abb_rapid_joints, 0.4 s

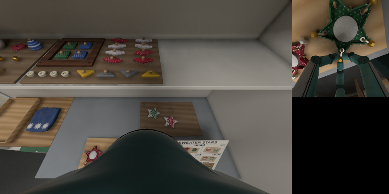R joints -102 -12 107 -37 -79 -110, 90 260 41, -1 0 -100, -83 -56 0, 13, tips 0 -15 152, 13 7 152, -14 8 152. Torso joints 794. Base. Camera 101 1 877, 56 0 -83, 1 -100 0
MoveAbsJ [-102.1,-12.4,106.7,-37.0,-79.4,-109.7], vmax, fine, tool0;
g_MoveTo 13.5;
Set_thumb [0.0,-14.7,152.0];
Set_index [12.8,7.4,151.9];
Set_middle [-13.5,7.8,152.0];
Set_torso [793.7];
Set_base [0.0,0.0,0.0];

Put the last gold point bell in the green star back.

MoveAbsJ [-102.1,-12.3,104.9,-37.3,-77.9,-108.6], vmax, fine, tool0;
g_MoveTo 0.4;
Set_thumb [0.0,-9.8,150.0];
Set_index [10.7,4.3,150.1];
Set_middle [-10.4,2.7,149.7];
Set_base [-0.1,0.0,0.0];
